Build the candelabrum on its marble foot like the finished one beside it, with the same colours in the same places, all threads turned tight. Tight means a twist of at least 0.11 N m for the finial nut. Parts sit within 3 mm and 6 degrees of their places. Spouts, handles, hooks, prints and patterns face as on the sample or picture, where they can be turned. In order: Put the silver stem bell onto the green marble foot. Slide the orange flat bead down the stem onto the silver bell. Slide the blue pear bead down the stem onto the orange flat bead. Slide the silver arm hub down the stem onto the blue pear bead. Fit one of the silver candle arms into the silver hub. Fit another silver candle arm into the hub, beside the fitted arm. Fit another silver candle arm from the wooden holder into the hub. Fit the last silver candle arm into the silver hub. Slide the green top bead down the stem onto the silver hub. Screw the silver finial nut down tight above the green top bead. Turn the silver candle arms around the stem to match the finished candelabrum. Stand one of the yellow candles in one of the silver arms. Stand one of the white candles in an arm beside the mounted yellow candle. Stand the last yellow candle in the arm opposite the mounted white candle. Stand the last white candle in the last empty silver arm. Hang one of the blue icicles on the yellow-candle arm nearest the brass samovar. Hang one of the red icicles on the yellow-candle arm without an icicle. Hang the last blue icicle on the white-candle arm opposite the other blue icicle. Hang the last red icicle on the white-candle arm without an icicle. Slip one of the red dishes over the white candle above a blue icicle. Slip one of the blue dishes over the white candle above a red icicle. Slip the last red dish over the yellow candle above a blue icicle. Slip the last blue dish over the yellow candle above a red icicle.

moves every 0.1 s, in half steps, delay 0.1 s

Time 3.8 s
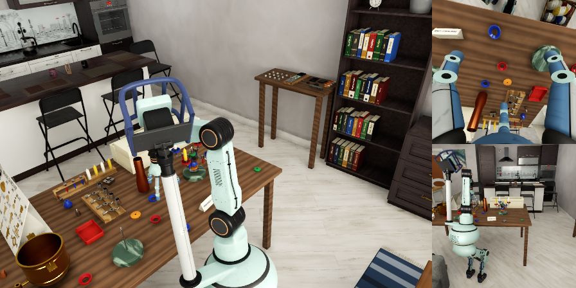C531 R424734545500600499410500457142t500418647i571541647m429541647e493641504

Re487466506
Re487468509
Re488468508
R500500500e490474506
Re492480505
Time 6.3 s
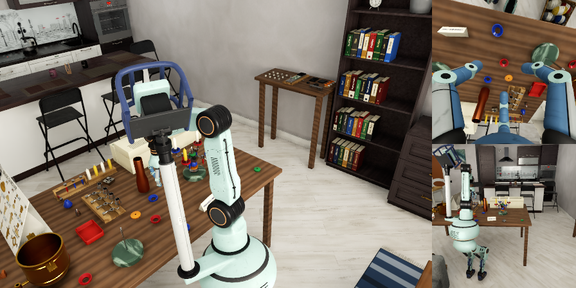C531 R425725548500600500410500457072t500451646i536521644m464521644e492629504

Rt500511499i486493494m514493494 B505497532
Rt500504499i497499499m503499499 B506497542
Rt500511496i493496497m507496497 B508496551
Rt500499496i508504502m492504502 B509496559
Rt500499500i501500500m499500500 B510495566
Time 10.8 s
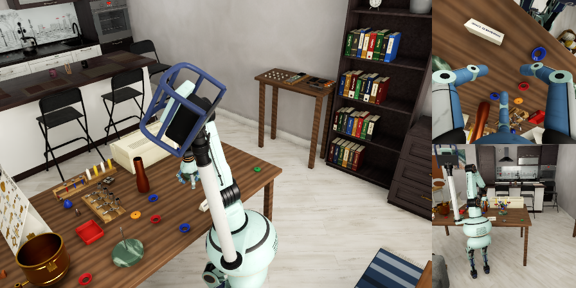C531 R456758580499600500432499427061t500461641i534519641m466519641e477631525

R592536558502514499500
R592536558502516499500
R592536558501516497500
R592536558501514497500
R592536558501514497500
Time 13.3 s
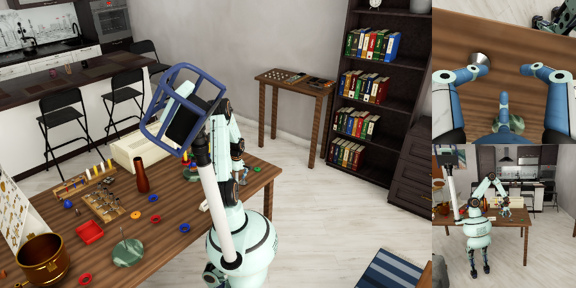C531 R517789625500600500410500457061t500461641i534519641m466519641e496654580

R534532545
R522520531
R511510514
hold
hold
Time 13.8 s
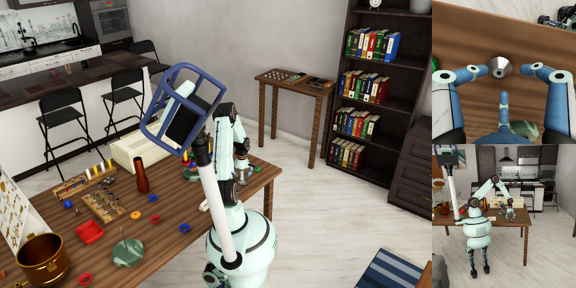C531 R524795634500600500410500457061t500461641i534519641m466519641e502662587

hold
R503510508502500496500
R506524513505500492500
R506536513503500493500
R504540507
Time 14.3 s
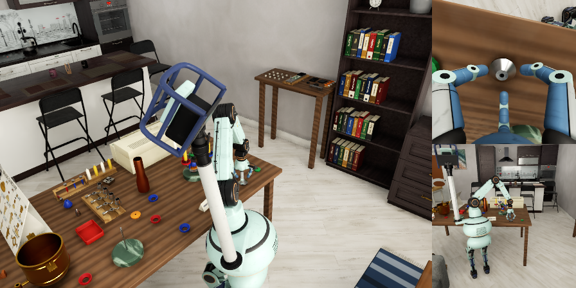C531 R525799636504600502410504457061t500461641i534519641m466519641e502665590

R502536503501500497500
R501524502
hold
hold
hold
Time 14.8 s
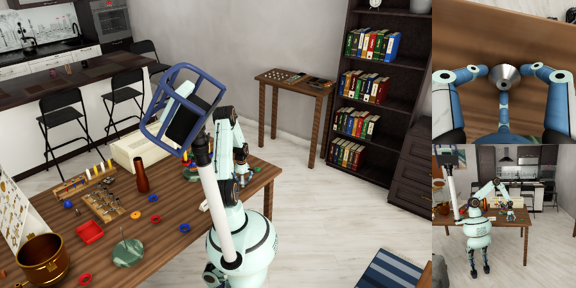C531 R525804636505600502410505457061t500461641i534519641m466519641e502669592

R500506500t500504496i496498494m504498494
R500508500t500506493
R500508500i496498494m504498494
R500506500t500502498i499500500m502499498
Rt500504502i491495498m509495498
Rt500510500i483490493m517490494
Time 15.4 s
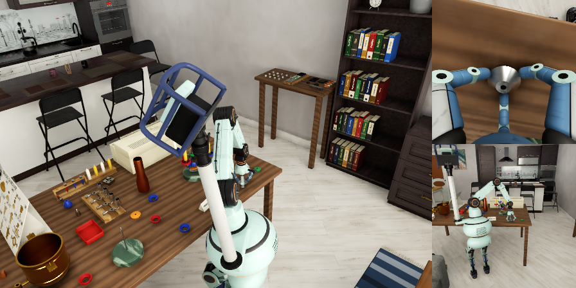C531 R525806636505600502410505457053t500466635i531518635m470517635e502670593

Rt500516496i477486488m522487489
Rt500516495i478487489m521488490
R500502500
R500502500t500512496i483490492m516491493
R500500500t500508498i487492495m512494496
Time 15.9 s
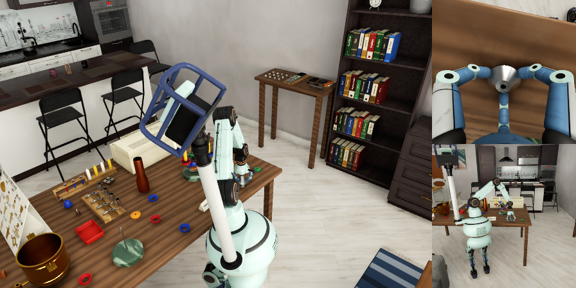C531 R525805636505600503410506457049t500467638i529516635m472516635e502670593

Rt500504499i491495497m508496498
R500500500t500503500i493497498m505498499
Rt500501500i496499499m502500500
R502500499
R502498499
R500498500i497498500
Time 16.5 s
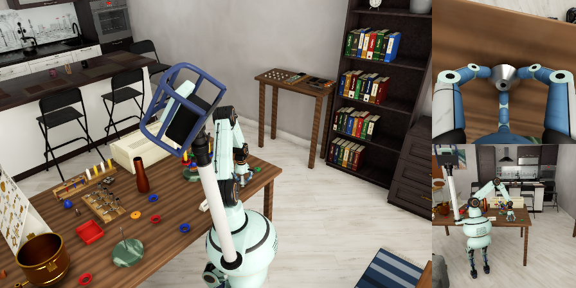C531 R525804636505600502410506457049t500467638i528516635m472515636e502669592

R500496500
hold
R500496500t500503497i496497496m504498497
R501488502t500504496i495496495m505497496
R501480502t500505496
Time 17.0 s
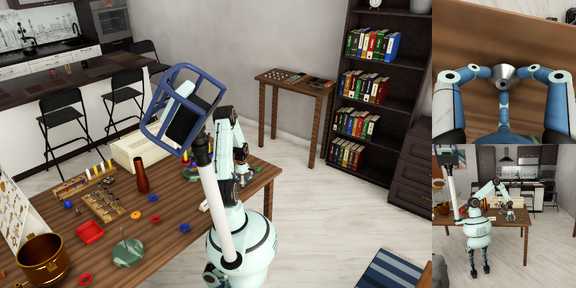C531 R525804636505600502410505457048t500467638i528516636m473516636e502668592

R500470500t500506497i494496496m506496496
R503458505i493495496
R516440525t500507497i492495496m507495496
R531430544t500508496i491494496m508495496
R547444565t500509496m509494496
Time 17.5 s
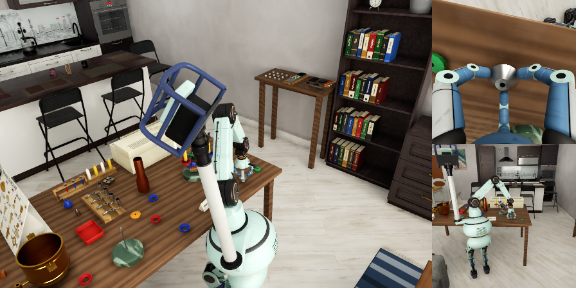C531 R527794638505600502410506457049t500466636i528515634m473516634e502663588

R557468582t500510496i490493495m509494495
R563482590i489493495m510493495
R563490590t500511495i488492494m511492494
R555512579t500512495m512492494
R544536565
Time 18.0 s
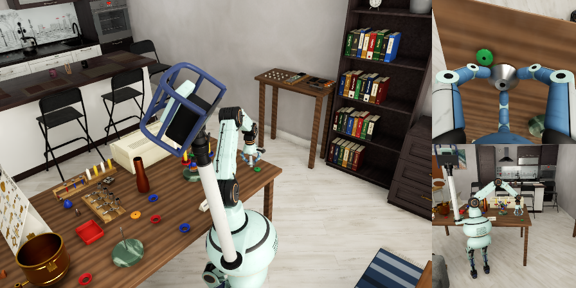C531 R541784660505600502410505457049t500466636i528515634m473516634e511673594

R526546540
R511542517
R502524503
hold
hold
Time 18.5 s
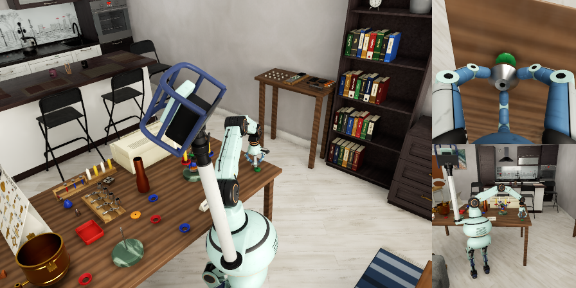C531 R548794670505600502410505457049t500466636i528515634m473516634e516687600

hold
R505508492502500499500
R510518486503500498500t500512494m511491494
R510522486503500498500
R508520490
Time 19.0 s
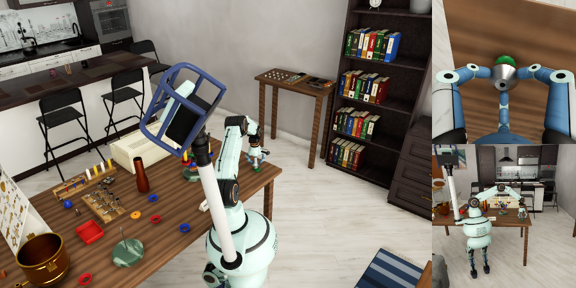C531 R549796668506600503410506457049t500466636i528515634m473516634e517686599

R504518495502502499500
R503516498t500508497i491494496m508493496
R501512497500500500500t500503499i497498499m503498499
Rt500499501i501501501m499501501
Rt500496504i503502504m497502504
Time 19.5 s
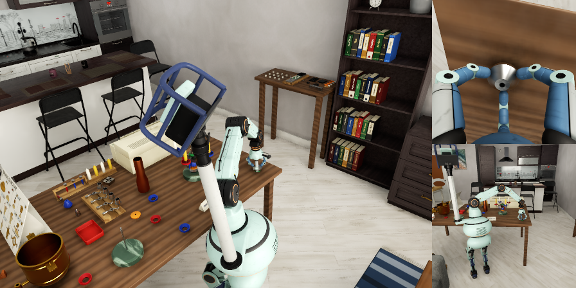C531 R550800667506600505410508458049t500466637i528515634m472515634e517687600

R498500501t500493507i505503507m495503507
R498498501t500492505i506504507m494504507
R501494502t500498501
Ri501501501m499501501
R500496500
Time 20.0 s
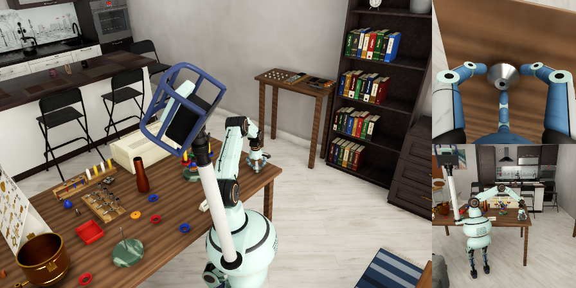C531 R550800667506600504410508458064t500458643i534520642m466519642e517687600

R501500502495500508500t500502499
R505506504491500513500
R505512504494500509500t500500499
R501512502498500504500t500499500
R500510500
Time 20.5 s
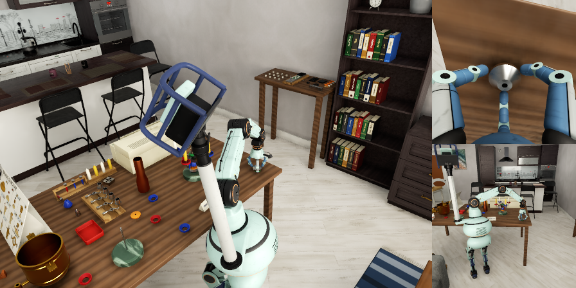C531 R551801667500600500409501458062t500461641i534519641m466519642e520691601

R502508499
hold
hold
hold
Rt500504496i496498494m504498494
Rt500506494
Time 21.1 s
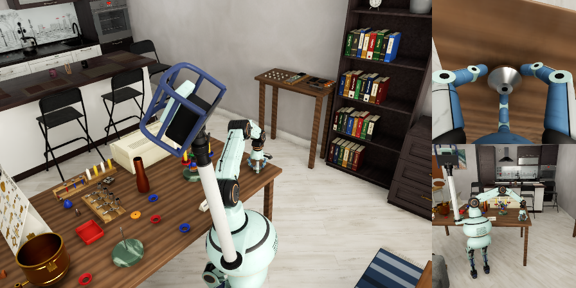C531 R551802667500600500409500458062t500460641i534519641m466519642e520693601

Ri496498494m503498494
Rt500502498i499500500m500501500
Rt500505502i491495498m509495498
Rt500512500i483490494m517490494
Rt500517496i477486488m523486488
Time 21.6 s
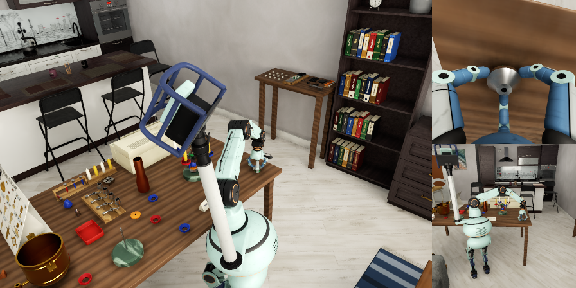C531 R551802667500600500409500458053t500465638i530517636m470517637e520693601

Rt500518493m522488489
Rt500517493i479488490m520489490
Ri480489490m520490491
Rm519490491
Rt500516494i481489491
Ri482489491m518491492
R500492500t500515494i482489492
R500478500m517491493
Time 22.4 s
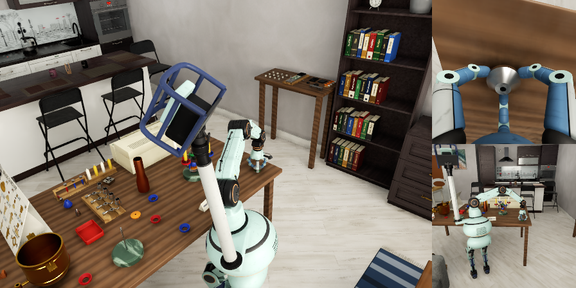C531 R551802667500600500409500458051t500466640i529517636m471516636e520693601

R491454494
R479430482
R459426467
R439444446
R425464434
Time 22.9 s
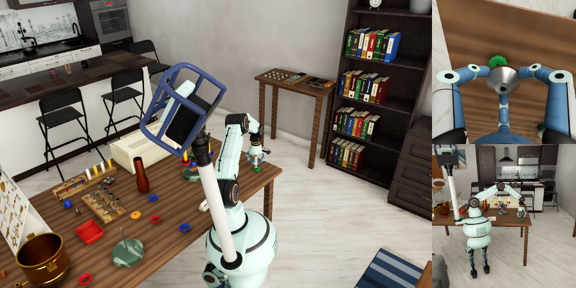C531 R546789663500600501409500458051t500465640i529516636m471516637e516680596

R417476430
R416482428
R416482428
R416482428t500516493i482490492
R416482428
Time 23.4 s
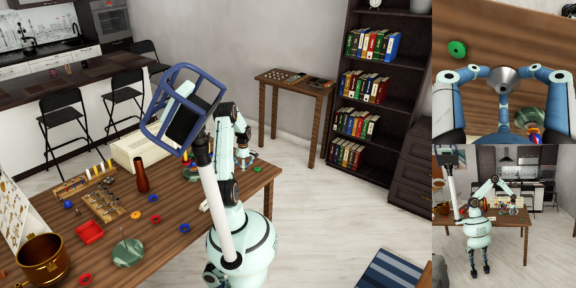C531 R525782644500600501409501458051t500466640i529516636m471516637e501660585

R416482428
R418482429
R417482427
R416482428
R416482428
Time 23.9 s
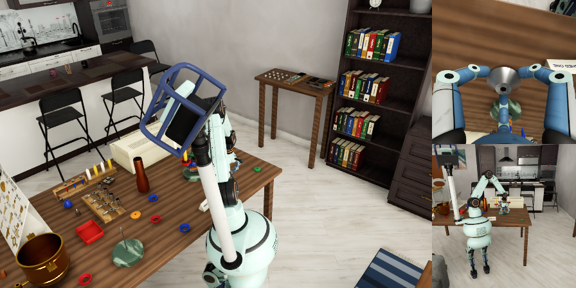C531 R502777624501600501409501458051t500466640i529517636m471516637e488647571

R416482428
R417482430
R417482430t500516492i483489492
R416480428
R416480428
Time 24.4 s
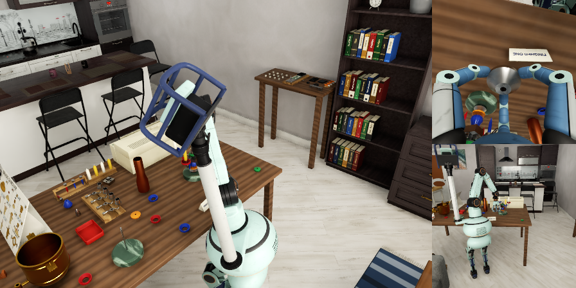C531 R480773604501600501409501458051t500466640i529517636m471516637e477639554

R414482429
R414482429
R414482429
R414482429
R414482429
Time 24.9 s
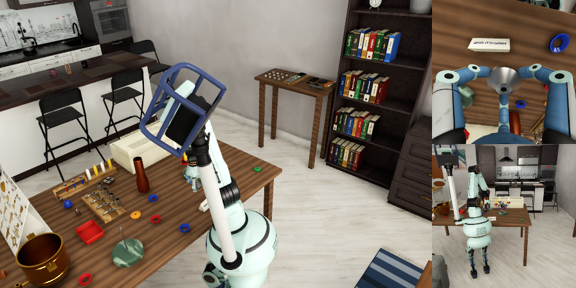C531 R458768583501600501409501458051t500466639i529517636m471517637e472634537

R414480429
R413482428498500504500
R413482428
R413480428
R410480427
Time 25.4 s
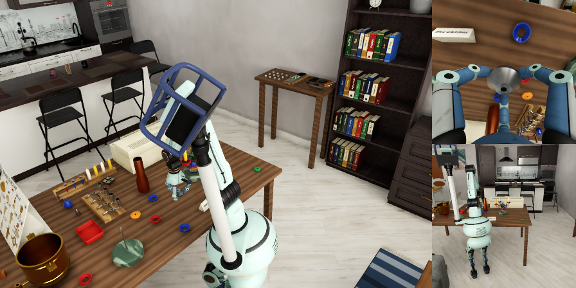C531 R436763563501600501409501458051t500466639i529517637m471517637e472632526

R411482429
R413482428
R412482426
R412482426
R412482426t500517492i483488493m517490494
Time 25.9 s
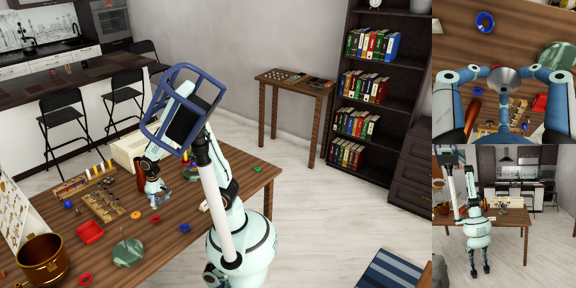C531 R413758543501600501409501458051t500466639i529517637m471517637e469632523

R413482428
R413484428
R412482426t500517491i482487491m518489492
R416482428
R421484432t500518491i480487490m518488491
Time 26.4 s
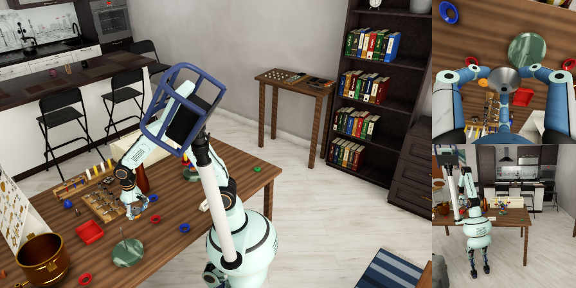C531 R391754523501600501409501458051t500467639i530517637m472517638e457637520

R433486443
R451490458
R473494477
R489498490
hold
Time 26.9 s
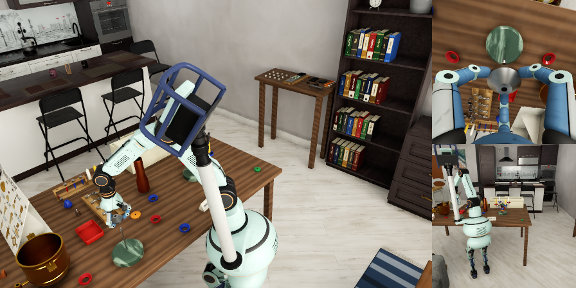C531 R376751510501600501409501458051t500467639i529517637m472517638e448641516

hold
hold
R509518499
R517536496
R517542496
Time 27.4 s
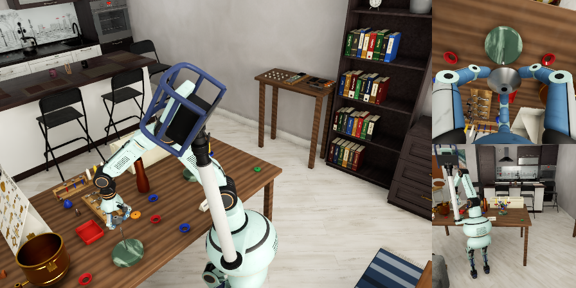C531 R377753509500600500409500458051t500467639i529517637m472517638e447642516

R511536498501500502500
R506530498
R502522499
R500520500
R500524500
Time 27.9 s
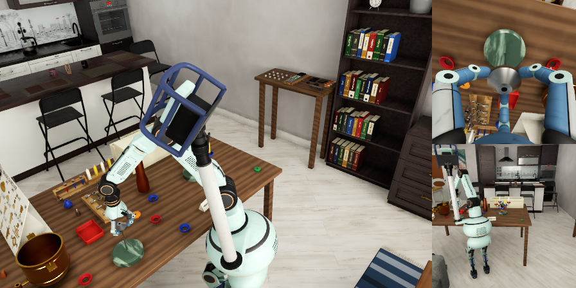C531 R378762509500600501409500458051t500467639i529517637m472517638e445643516

R502544499
R502564499
R500572500
R503564501
R503548501
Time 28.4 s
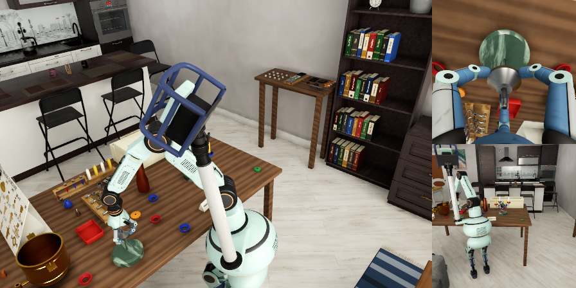C531 R379776509500600501409500458051t500467638i529517637m472517638e437649515

R502530499
R502516499509500499500
R502506499518500498500i481486491
R502502499522500498500
R502502499524500497500
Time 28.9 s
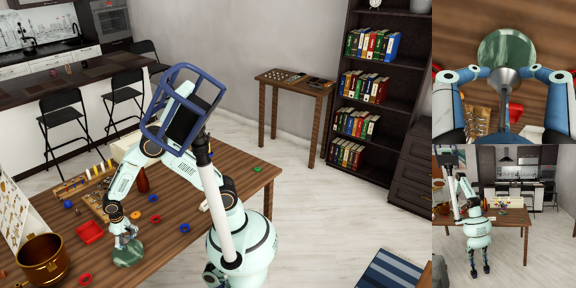C531 R379782509500600509409504458051t500467638i529518637m471517638e432653513

R502504499525500498500
R503504498525500498500i483487493m520489490
R504502500527500497500i485488495
R503498501530500495500t500516492i489489498m519492491
R503494501533500496500t500512494i493491501m515494493
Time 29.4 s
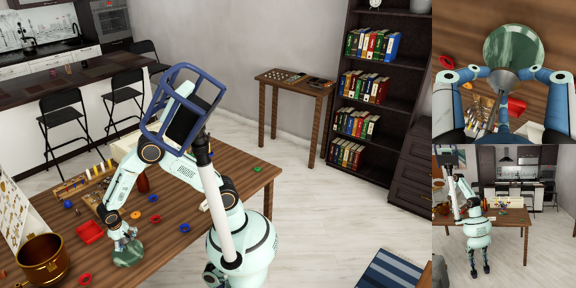C531 R379782509502596530410514460051t500467639i527518634m470516639e430655507

R501490497532500498500t500507497i497496500m509494496
R501486494532500498500t500500501i503505500m501496500
R500486493531500497500t500500499i504505497m500497498
R499490491529500498500t500498501i505506500m498498501
R500494493528500499500t500500499i501503498m501496497
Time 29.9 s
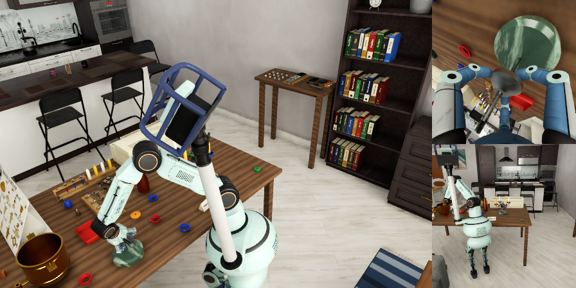C531 R379780510505584555410527466047t500468638i524514633m471518638e427661499

R501504497518500498500t500498501i502502501m498499501
R500514500t500500501i499500499m500499500
R501518502t500494507i509505512m492505509
R501520502t500494505i509505511m496503505
R500522500t500490507i512505512m493505507
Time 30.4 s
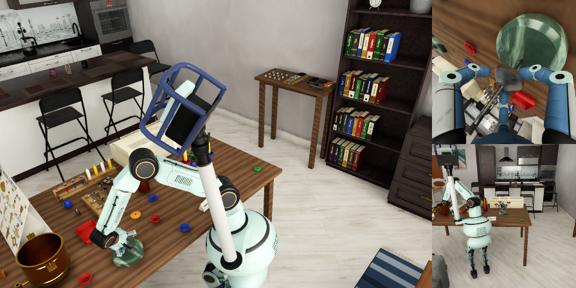C531 R379783510505577563411532469058t500464642i531520640m467519643e423666495

R500520500t500493503i512505507m496503503
R500516500i510504505m496502502
R500512500
Ri502501501
Rt500499500i503501500
